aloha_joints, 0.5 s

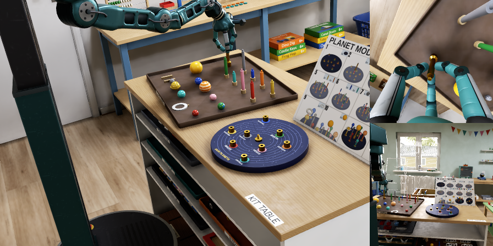R joints -27 63 34 -10 -52 -163, 689 298 90, 9 5 -99, -96 -25 -10, 16, tips 0 -16 153, 15 9 152, -15 8 152. Torso joints 602. Base. Camera -9 -1519 755, 22 86 -46, 94 -31 -12
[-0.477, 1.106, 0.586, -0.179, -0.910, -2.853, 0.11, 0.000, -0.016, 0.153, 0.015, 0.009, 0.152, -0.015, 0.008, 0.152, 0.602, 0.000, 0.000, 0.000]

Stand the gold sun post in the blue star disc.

[-0.478, 1.105, 0.602, -0.177, -0.924, -2.856, 0.17, 0.000, 0.016, 0.133, -0.021, -0.012, 0.123, 0.021, -0.012, 0.123, 0.602, 0.000, 0.000, 0.000]
